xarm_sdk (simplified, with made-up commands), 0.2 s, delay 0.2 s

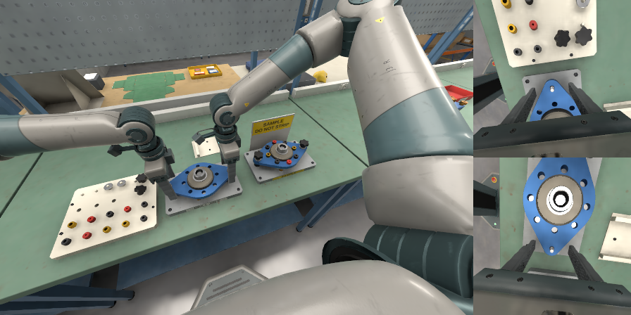R 494 -116 42, 0 0 -100, 100 0 0, 84. L 493 93 44, 0 0 -100, 100 0 0, 84. Base. Camera 132 -25 527, 63 -22 -74, -33 -95 0
right.set_servo_cartesian([493.6, -115.5, 42.4, 180.0, -0.1, 89.9])
right.set_gripper_position(561)
left.set_servo_cartesian([492.6, 92.9, 43.9, 180.0, 0.2, 90.0])
left.set_gripper_position(556)
base.move(0.0, 0.0, 0.0)

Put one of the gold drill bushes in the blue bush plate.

right.set_servo_cartesian([495.1, -204.3, 92.8, 179.9, -0.1, 89.9])
left.set_servo_cartesian([477.0, 123.4, 86.5, 180.2, 0.1, 90.0])
